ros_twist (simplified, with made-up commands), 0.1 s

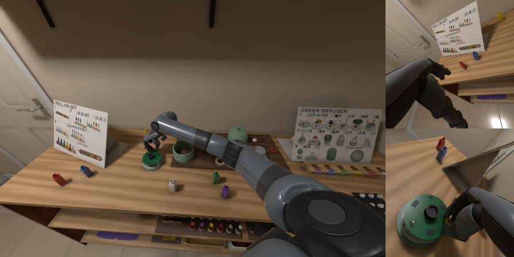R 684 -55 61, -2 -1 -100, 50 87 -2, 9, tips 16 32 123, 25 60 125, 6 57 124, -13 40 61. L 427 427 292, -1 1 -100, -100 0 1, 96, tips 17 13 122, 29 -106 123, 6 -107 125, -18 -107 121. Base. Head -25 38. Camera 128 -38 611, 71 -33 -62, -43 -90 0

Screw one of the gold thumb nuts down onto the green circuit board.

right_twist: {linear: {x: 0.005, y: 0.003, z: -0.002}, angular: {x: 0.01, y: -0.01, z: -1.91}}
right_gripper: {position: 0.000}
right_thumb: {thumb_x: 0.000, thumb_y: 0.000, thumb_z: 0.000}
right_index: {index_x: 0.000, index_y: 0.000, index_z: 0.000}
right_middle: {middle_x: 0.000, middle_y: 0.000, middle_z: 0.000}
right_ring: {ring_x: 0.000, ring_y: 0.000, ring_z: 0.000}
left_twist: {linear: {x: 0.000, y: 0.000, z: 0.000}, angular: {x: 0.00, y: 0.00, z: 0.00}}
left_gripper: {position: 0.096}
left_thumb: {thumb_x: 0.000, thumb_y: 0.000, thumb_z: 0.000}
left_index: {index_x: 0.000, index_y: 0.000, index_z: 0.000}
left_middle: {middle_x: 0.000, middle_y: 0.000, middle_z: 0.000}
left_ring: {ring_x: 0.000, ring_y: 0.000, ring_z: 0.000}
cmd_vel: {linear: {x: 0.000, y: 0.000}, angular: {z: 0.00}}
head: {pan: 0.00, tilt: 0.00}
